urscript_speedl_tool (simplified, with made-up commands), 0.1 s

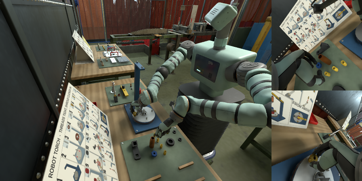R 4 565 599, 1 100 0, -71 1 71, 16, tips 11 25 104, 21 54 105, 6 53 104. L 143 539 410, 0 100 0, 87 0 50, 12, tips 14 -22 90, 14 -56 91, 5 -37 62. Base. Camera 624, 1 55 84, 100 -1 0

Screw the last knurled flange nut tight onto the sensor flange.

right: speedl(in_tool([0.000, 0.000, 0.000, 0.00, 0.00, -0.04]), a=5)
right: rq_move(252)
right: set_thumb([-0.023, -0.105, 0.055])
right: set_index([0.013, 0.063, 0.027])
right: set_middle([0.006, 0.049, 0.025])
left: speedl(in_tool([0.000, 0.000, 0.000, 0.00, 0.00, 0.00]), a=5)
left: rq_move(216)
left: set_thumb([0.000, 0.000, 0.000])
left: set_index([0.000, 0.000, 0.000])
left: set_middle([0.000, 0.000, 0.000])
set_base([0.000, 0.000, 0.00])
